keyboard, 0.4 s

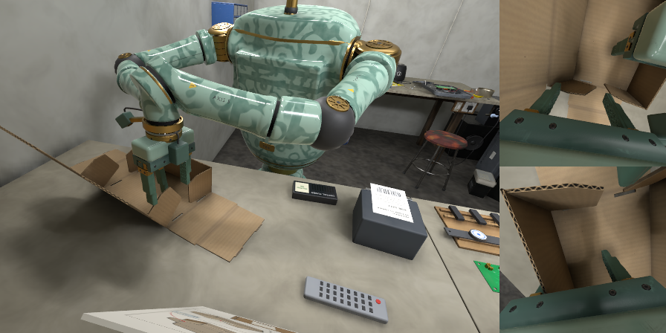R -171 399 542, 10 99 -9, -53 -2 -85, 69. L -147 323 417, -3 100 -1, 53 3 85, 79. Base. Camera 414, 3 53 85, 100 -6 0

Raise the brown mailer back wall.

L> d15 w25 x1
